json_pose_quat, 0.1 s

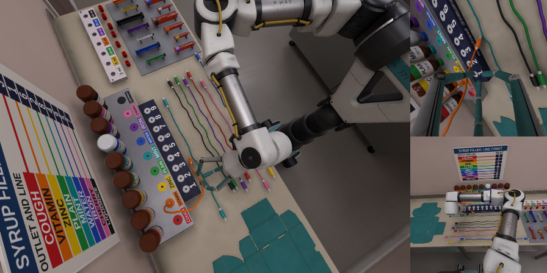R 575 -32 96, 58 -9 -81, -38 85 -37, 19, tips 0 -18 199, 13 8 199, -13 8 199. Base. Camera 624 -16 784, -18 -20 -96, -88 48 7
{"arm": {"position": [0.575, -0.032, 0.096], "rotation": [0.285, -0.248, 0.918, -0.124], "gripper": 0.019, "thumb": [0.000, -0.018, 0.199], "index": [0.013, 0.008, 0.199], "middle": [-0.013, 0.008, 0.199]}, "base": [0.000, 0.000, 0.000]}

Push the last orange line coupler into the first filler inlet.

{"arm": {"position": [0.559, -0.053, 0.082], "rotation": [0.302, -0.235, 0.922, -0.058], "gripper": 0.036, "thumb": [0.000, -0.024, 0.200], "index": [0.020, 0.012, 0.200], "middle": [-0.020, 0.012, 0.200]}}
